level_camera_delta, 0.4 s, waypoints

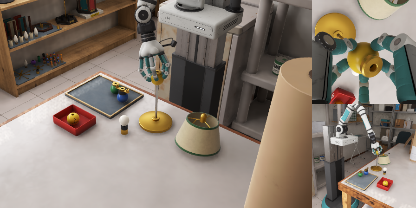R 34 769 1312, 25 88 -41, -68 -14 -72, 46, tips 0 -32 146, 29 -10 145, 18 25 146, -19 25 146, -31 -10 145. Base. Camera 1005, 2 57 82, 100 -4 0

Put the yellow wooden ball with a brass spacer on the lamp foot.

R499614500500500500485t500520491i475508487m484478486r516477486l526510486 B500500500
